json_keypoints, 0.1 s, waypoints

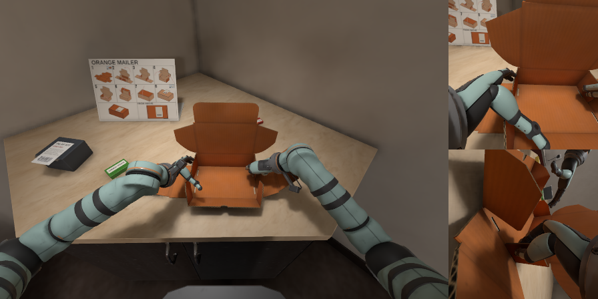R 504 -112 32, 47 0 -88, 6 100 3, 0, tips 12 33 104, 17 42 105, 3 44 104. L 458 87 83, 11 -70 -71, -93 -32 16, 81, tips 13 31 89, 18 -110 89, 3 -111 91. Base. Head 0 41. Camera 105 1 542, 72 0 -70, 0 -100 0
{"right": {"points": [447.4, -111.7, 138.1, 503.7, -121.7, 32.1, 504.9, -101.8, 32.8], "thumb": [12.0, 32.7, 103.5], "index": [16.7, 42.0, 105.2], "middle": [3.2, 43.7, 104.4]}, "left": {"points": [443.9, 170.5, 168.4, 410.6, 71.0, 91.5, 504.6, 102.9, 75.2], "thumb": [13.2, 30.8, 89.1], "index": [18.1, -110.1, 89.2], "middle": [3.2, -110.8, 91.0]}, "base": [0.0, 0.0, 0.000], "head": [0.000, 0.717]}

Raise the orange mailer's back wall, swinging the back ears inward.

{"right": {"points": [447.3, -112.4, 132.9, 502.7, -122.6, 26.5, 504.0, -102.7, 27.1], "thumb": [22.1, 53.8, 93.5], "index": [16.2, 26.3, 97.4], "middle": [3.8, 37.5, 101.4]}, "left": {"points": [443.3, 159.8, 160.3, 412.1, 60.0, 83.2, 504.8, 93.4, 67.0], "thumb": [13.2, 30.9, 89.0], "index": [18.2, -109.9, 89.7], "middle": [3.6, -110.5, 90.5]}, "base": [0.2, -0.2, 0.000], "head": [-0.010, 0.712]}
